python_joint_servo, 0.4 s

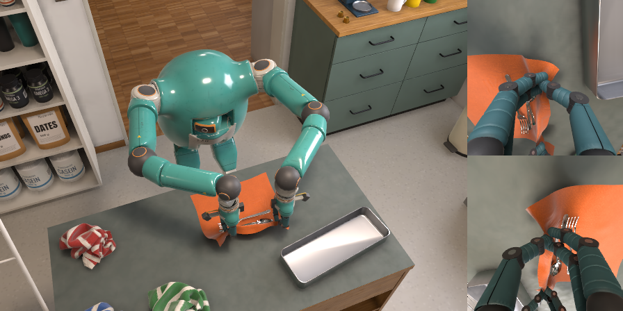R joints 117 41 -70 66 94 -98 -130, 610 -81 933, -1 1 -100, -100 -1 1, 0, tips 0 3 142, 12 12 145, -12 3 146. L joints 121 42 -81 63 -80 91 41, 625 93 919, 0 0 -100, 99 -11 0, 0, tips 0 -2 142, 12 -4 145, -12 -11 144. Torso joints 384. Base. Camera 1274 -280 2101, -62 20 -76, 32 95 -1
right.servo_j([2.045, 0.723, -1.217, 1.152, 1.633, -1.711, -2.264])
right.gripper.move(0.000)
right.move_thumb(0.000, 0.003, 0.142)
right.move_index(0.012, 0.012, 0.145)
right.move_middle(-0.012, 0.003, 0.146)
left.servo_j([2.115, 0.734, -1.413, 1.093, -1.391, 1.596, 0.711])
left.gripper.move(0.000)
left.move_thumb(0.000, -0.002, 0.142)
left.move_index(0.012, -0.004, 0.145)
left.move_middle(-0.012, -0.011, 0.144)
torso.move(0.384)
base.move(0.000, 0.000, 0.000)

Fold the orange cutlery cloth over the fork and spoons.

right.move_thumb(0.000, 0.016, 0.134)
right.move_index(0.012, 0.000, 0.140)
right.move_middle(-0.012, -0.011, 0.138)
left.servo_j([2.133, 0.775, -1.407, 1.182, -1.376, 1.607, 0.868])
left.move_thumb(0.000, -0.015, 0.134)
left.move_index(0.012, 0.009, 0.139)
left.move_middle(-0.012, -0.001, 0.140)
